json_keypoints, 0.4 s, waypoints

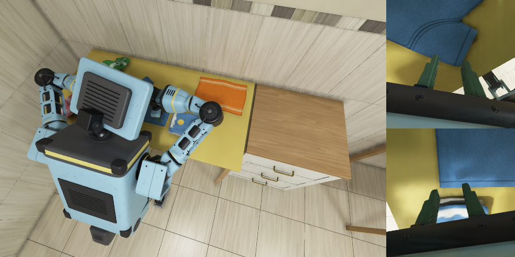R 403 -111 896, 0 -1 -100, 98 21 0, 39. L 343 122 889, -1 0 -100, -79 -62 1, 38. Base. Camera -25 -436 1787, 41 12 -90, 27 -96 -1
{"right": {"points": [402.6, -109.9, 1015.7, 373.9, -117.2, 895.7, 431.6, -104.7, 895.7]}, "left": {"points": [344.0, 121.5, 1009.2, 319.9, 103.6, 889.5, 365.5, 139.4, 889.0]}, "base": [0.0, 0.0, 0.000]}

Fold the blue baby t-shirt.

{"right": {"points": [394.8, -109.8, 977.4, 369.1, -110.9, 857.3, 421.2, -110.3, 857.4]}, "left": {"points": [328.0, 105.7, 976.7, 304.7, 92.7, 856.8, 349.7, 118.9, 856.5]}}
